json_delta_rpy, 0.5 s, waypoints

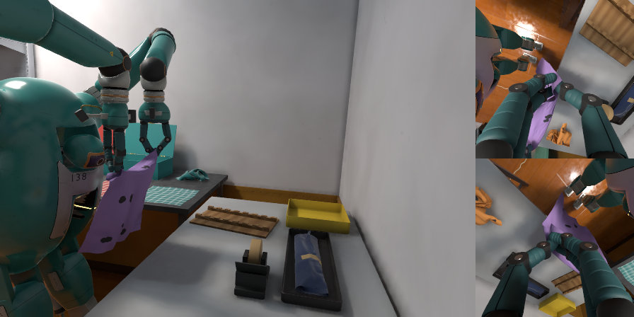R 306 -127 270, 0 0 -100, -71 71 0, 0, tips 0 -3 145, 12 -1 144, -12 8 148. L 314 76 278, -1 8 -100, 97 26 1, 0, tips 0 5 145, 12 -5 147, -12 -2 147. Base. Camera 696 -788 420, -15 98 -17, 99 16 5

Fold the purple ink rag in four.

{"right": {"position": {"x": 3.6, "y": 0.5, "z": -1.3}, "rotation": {"roll": -0.2, "pitch": 0.2, "yaw": -0.9}, "thumb": {"thumb_x": 0.0, "thumb_y": 14.2, "thumb_z": -7.9}, "index": {"index_x": 0.0, "index_y": -6.1, "index_z": -3.3}, "middle": {"middle_x": 0.0, "middle_y": -14.9, "middle_z": -6.9}}, "left": {"position": {"x": 3.1, "y": 0.6, "z": -0.5}, "rotation": {"roll": 0.0, "pitch": 0.2, "yaw": 0.4}, "thumb": {"thumb_x": 0.0, "thumb_y": -13.7, "thumb_z": -7.4}, "index": {"index_x": 0.0, "index_y": 12.6, "index_z": -6.0}, "middle": {"middle_x": 0.0, "middle_y": 12.7, "middle_z": -6.3}}, "base": {"forward": 2.4, "left": 0.0, "turn_left": 0.0}}
